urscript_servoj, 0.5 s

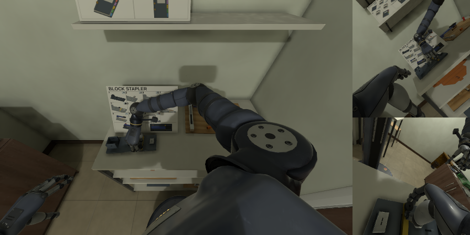R joints 70 30 -98 74 117 -65 -92, 487 -96 846, 0 -1 -100, -55 83 -1, 20, tips 14 30 124, 24 66 125, 6 64 125, -10 41 60, -21 40 54. L joints 107 81 -146 124 -129 -5 -164, 424 225 957, 27 -32 -91, -58 69 -42, 96, tips 15 12 123, 21 -106 124, 4 -106 125, -13 -107 122, -28 -104 102. Torso joints 760. Base. Head -41 49. Camera 110 -50 1467, 49 -42 -76, -65 -76 0
servoj([1.2272, 0.5204, -1.7042, 1.2907, 2.0442, -1.1353, -1.6019]) # right
rq_move(201) # right
set_thumb([0.014, 0.030, 0.124]) # right
set_index([0.024, 0.066, 0.125]) # right
set_middle([0.006, 0.064, 0.125]) # right
set_ring([-0.010, 0.041, 0.060]) # right
set_little([-0.021, 0.040, 0.054]) # right
servoj([1.8734, 1.4093, -2.5407, 2.1633, -2.2503, -0.0906, -2.8549]) # left
rq_move(0) # left
set_thumb([0.015, 0.012, 0.123]) # left
set_index([0.021, -0.106, 0.124]) # left
set_middle([0.004, -0.106, 0.125]) # left
set_ring([-0.013, -0.107, 0.122]) # left
set_little([-0.028, -0.104, 0.102]) # left
set_torso([0.760])
set_base([0.000, 0.000, 0.0000])
set_head([-0.7071, 0.8624])

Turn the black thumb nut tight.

servoj([1.3242, 0.7091, -1.9208, 1.6516, 1.7047, -0.5050, -0.6000]) # right
rq_move(202) # right
set_thumb([0.015, 0.030, 0.124]) # right
set_ring([-0.010, 0.041, 0.064]) # right
set_little([-0.021, 0.039, 0.058]) # right
servoj([1.8658, 1.4097, -2.5350, 2.1618, -2.2481, -0.0917, -2.8592]) # left
set_base([0.000, 0.000, 0.0001])
